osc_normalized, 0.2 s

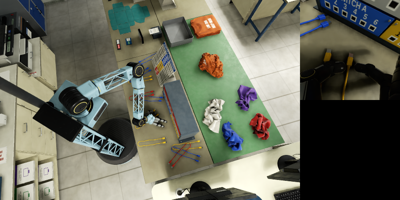R 389 -398 11, 63 -33 -70, -33 -93 15, 20, tips 0 -23 158, 30 122 159, 0 21 160, -30 125 157. Camera -26 -639 1659, 30 22 -93, 48 -88 -5

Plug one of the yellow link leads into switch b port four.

[-0.001, 0.002, -0.003, 0.000, 0.000, 0.000, 0.86, 0.000, 0.026, -0.001, 0.000, 0.000, 0.000, 0.000, -0.025, 0.000, 0.000, 0.000, 0.000]
